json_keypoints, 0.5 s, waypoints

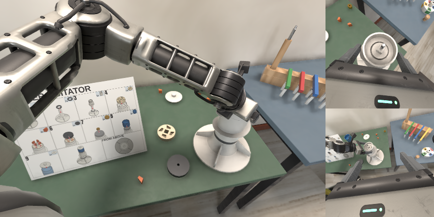R 420 -292 490, 59 49 -65, 64 -77 0, 110. L 533 -41 223, 61 -29 -74, -43 -90 0, 102. Base. Head 23 45. Camera 115 32 582, 65 28 -71, 40 -92 0
{"right": {"points": [349.5, -350.1, 567.7, 378.5, -241.5, 490.2, 461.6, -341.5, 490.4]}, "left": {"points": [460.3, -6.9, 312.2, 506.9, -96.3, 223.1, 559.1, 13.8, 223.2]}, "base": [0.0, 0.0, 0.000], "head": [0.407, 0.785]}

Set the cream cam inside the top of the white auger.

{"right": {"points": [349.5, -350.1, 568.0, 378.6, -241.6, 490.5, 461.7, -341.6, 490.7]}, "left": {"points": [397.8, 26.0, 324.3, 460.3, -54.7, 236.6, 493.8, 62.4, 237.3]}}
